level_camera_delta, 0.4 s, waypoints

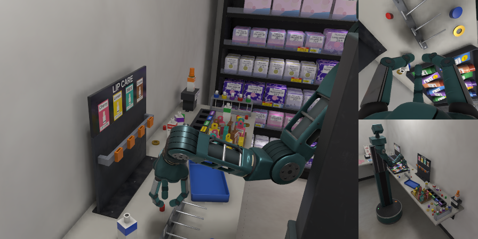R -11 543 658, -8 100 4, 21 5 -98, 20, tips 0 -18 153, 16 9 152, -16 9 152. Base. Camera 708, 2 41 91, 100 -5 0

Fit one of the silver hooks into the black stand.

R498583499499499500501t500500500i500500500m500500500 B500500500
